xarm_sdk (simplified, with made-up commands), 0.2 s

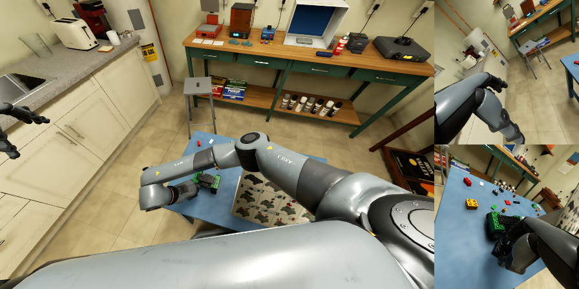R 336 92 58, 1 0 -100, 44 -90 0, 26, tips 16 25 123, 25 67 124, 6 67 124, -13 40 61. L 433 472 413, 1 0 -100, -100 0 -1, 96, tips 17 13 122, 29 -106 123, 6 -107 125, -18 -107 121. Base. Head -7 55. Camera 122 -9 720, 57 -7 -81, -13 -99 0
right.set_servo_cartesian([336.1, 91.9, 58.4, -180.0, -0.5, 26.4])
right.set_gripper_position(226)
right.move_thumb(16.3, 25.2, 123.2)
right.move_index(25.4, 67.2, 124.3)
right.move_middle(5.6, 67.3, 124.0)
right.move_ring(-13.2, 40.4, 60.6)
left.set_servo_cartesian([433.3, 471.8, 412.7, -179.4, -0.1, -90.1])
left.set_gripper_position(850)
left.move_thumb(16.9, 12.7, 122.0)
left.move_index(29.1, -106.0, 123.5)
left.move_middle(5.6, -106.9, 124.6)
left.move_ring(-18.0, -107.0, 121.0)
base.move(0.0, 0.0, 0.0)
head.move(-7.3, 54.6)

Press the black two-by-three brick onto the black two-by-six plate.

right.set_servo_cartesian([351.3, 63.9, 78.3, -180.3, -0.5, 38.8])
right.set_gripper_position(94)
right.move_thumb(19.7, 53.8, 112.9)
right.move_index(24.4, 51.9, 119.5)
right.move_middle(5.6, 52.3, 118.1)
right.move_ring(-13.2, 40.4, 58.0)
left.set_servo_cartesian([433.7, 471.4, 412.9, -179.4, 0.0, -90.1])
